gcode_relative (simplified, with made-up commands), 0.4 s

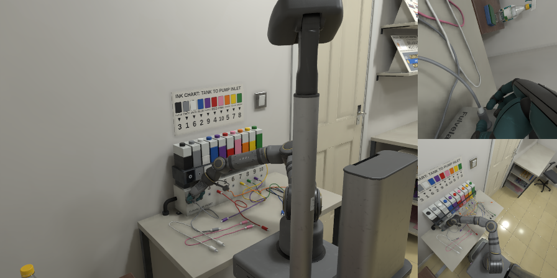R 594 54 68, 49 -1 -87, 2 100 0, 11, tips 15 23 90, 15 56 92, 5 37 62. Base. Camera -467 707 696, 79 -56 -26, -59 -81 -5

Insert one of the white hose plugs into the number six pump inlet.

G91 G1 X-35.1 Y4.5 Z32.6 A-12.4 B-11.2 C13.1 S11.1
